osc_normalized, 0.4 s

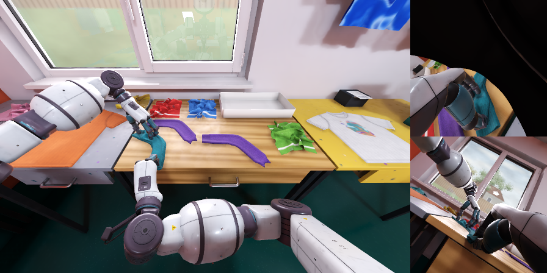R 579 205 778, 75 13 -65, 64 11 76, 0, tips 21 47 155, 30 67 156, 6 65 155. L 778 298 783, 0 -1 -100, 40 92 0, 60, tips 21 -18 154, 30 -98 155, 5 -99 155. Base. Head 0 42. Camera 265 0 1223, 74 0 -67, 0 -100 0

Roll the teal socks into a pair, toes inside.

[0.057, -0.166, 0.076, -0.078, 0.299, 0.219, 0.99, -0.005, -0.026, 0.012, -0.001, 0.013, 0.007, -0.001, 0.011, 0.008, -0.075, 0.013, -0.002, 0.013, 0.001, 0.251, -0.02, -0.001, 0.006, -0.001, 0.000, 0.000, 0.000, 0.007, 0.005, -0.001, 0.000, 0.000, 0.000, 0.000, 0.000]
